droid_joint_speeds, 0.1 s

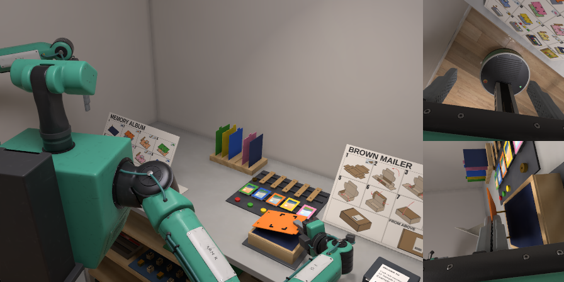R joints 118 138 -120 100 -33 64 -8, 298 -632 115, 83 52 -22, -11 -23 -97, 1. L joints 135 48 -104 113 -55 97 -116, 454 211 394, 0 0 -100, 0 -100 0, 110. Torso joints 591. Base. Camera -703 -574 893, 87 20 -44, 22 -98 0

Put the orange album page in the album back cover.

[0.01, 0.00, -0.02, -0.01, 0.00, 0.00, -0.02, 1.00, 0.00, 0.00, 0.00, 0.00, 0.00, 0.00, 0.00, 0.00, 0.000, 0.000, 0.000, 0.00]
